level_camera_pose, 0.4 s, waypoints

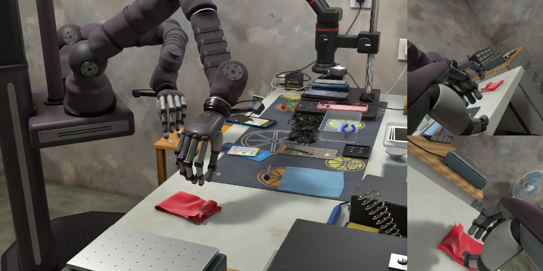R -13 495 1084, -13 97 -22, -49 -25 -83, 30, tips 14 19 139, 21 64 141, 4 65 140, -12 65 136, -27 68 121. L -117 490 1391, 7 74 -67, -18 67 72, 30, tips 15 -20 140, 21 -65 141, 4 -65 141, -13 -65 136, -27 -68 121. Camera 564, -1 34 94, 100 3 0
R497624521487597478451475417030t500500500i500500500m500500500r500500500l500500500 L471622598507574433482567572030t500500500i500500500m500500500r500500500l500500500

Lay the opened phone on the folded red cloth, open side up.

R496623521489598482452479415030l500499500 Lt500499500
